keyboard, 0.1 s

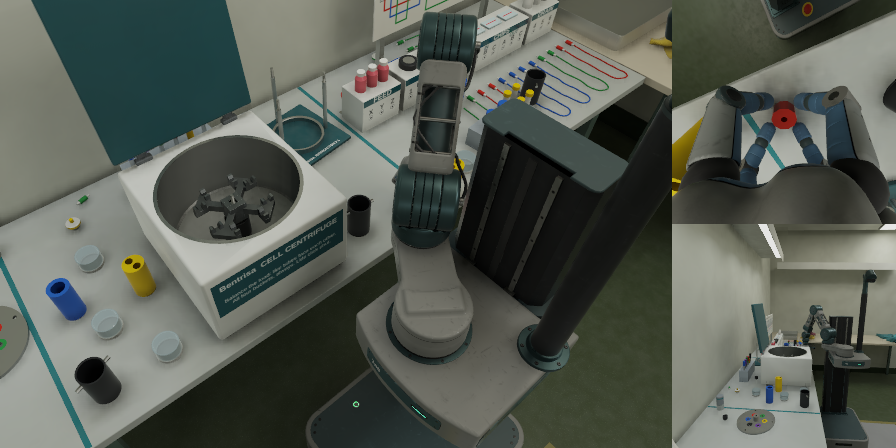R 200 1026 934, 0 100 0, -88 0 48, 44, tips 0 -31 157, 31 0 157, 0 31 158, -31 0 157. Base. Camera 1053, -1 77 64, 100 1 0

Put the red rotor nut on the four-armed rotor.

> f1 s1 x6 thumb 0 5 0 index -6 0 0 middle 0 -6 0 ring 5 0 0
